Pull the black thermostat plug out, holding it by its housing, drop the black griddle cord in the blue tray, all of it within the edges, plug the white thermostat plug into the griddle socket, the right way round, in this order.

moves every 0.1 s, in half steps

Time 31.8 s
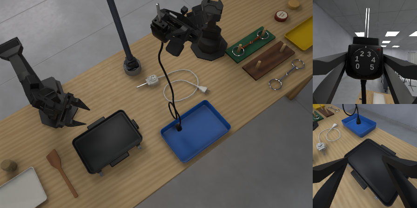C564 R410754362577563487484499401066 L495637370439454435428498569054

hold
hold
hold
hold
hold
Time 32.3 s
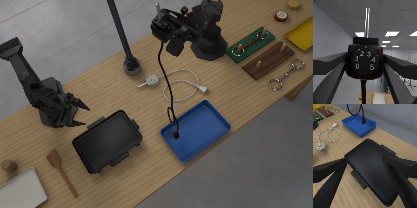C564 R410754362577563487484499401066 L495637370439454435428498569054

hold
hold
hold
hold
hold
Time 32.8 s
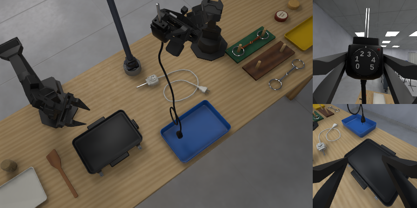C564 R410754362577563487484499401066 L495637370439453435428498569054

hold
hold
hold
hold
hold
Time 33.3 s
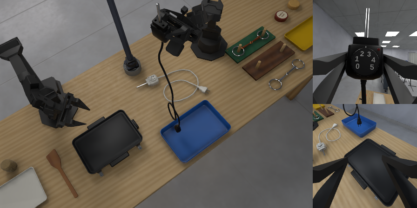C564 R410754362577563487484499401066 L495637370439453435428498569054

hold
hold
hold
hold
hold
